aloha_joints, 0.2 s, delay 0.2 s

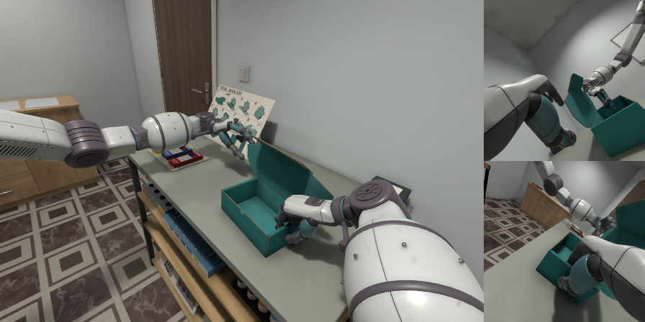R joints 77 42 -61 78 113 -69 -73, 748 -155 49, 0 24 -97, -6 97 24, 0, tips 23 48 152, 24 73 155, 9 56 77. L joints 73 24 -30 46 132 -83 -95, 865 145 157, 12 -84 -53, 3 54 -84, 45, tips 22 -13 153, 21 -103 154, 9 -54 93. Torso joints 498. Base. Camera 346 -378 509, 61 63 -48, 74 -67 5
[1.272, 0.420, -0.518, 0.801, 2.305, -1.450, -1.655, 0.38, 0.022, -0.013, 0.153, 0.021, -0.103, 0.154, 0.009, -0.054, 0.093, 1.345, 0.731, -1.061, 1.354, 1.966, -1.208, -1.280, 0.00, 0.023, 0.048, 0.152, 0.024, 0.073, 0.155, 0.009, 0.056, 0.077, 0.498, 0.000, 0.000, 0.000]

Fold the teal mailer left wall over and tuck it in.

[1.466, 0.327, -0.681, 0.456, 2.105, -1.609, -1.707, 0.38, 0.022, -0.013, 0.153, 0.021, -0.104, 0.154, 0.009, -0.054, 0.093, 1.342, 0.720, -1.071, 1.335, 1.960, -1.216, -1.286, 0.00, 0.023, 0.058, 0.149, 0.026, 0.062, 0.151, 0.009, 0.056, 0.079, 0.497, 0.000, 0.000, 0.000]
